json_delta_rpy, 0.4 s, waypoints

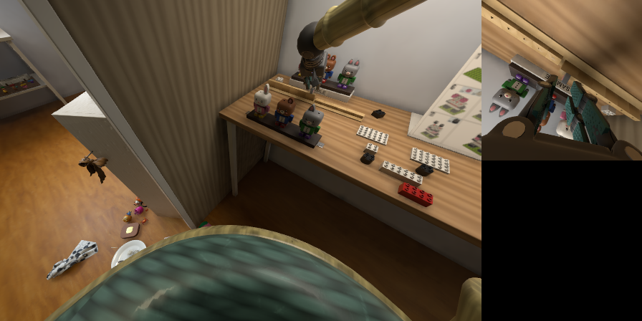R 867 -98 854, 62 -27 -74, 20 96 -19, 27. Base. Head 15 50. Camera 124 20 1157, 62 17 -77, 26 -97 0

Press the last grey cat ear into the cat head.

{"arm": {"position": {"x": 6.1, "y": -1.3, "z": 5.5}, "rotation": {"roll": -11.9, "pitch": 19.8, "yaw": 26.2}, "grip": 0.25}}
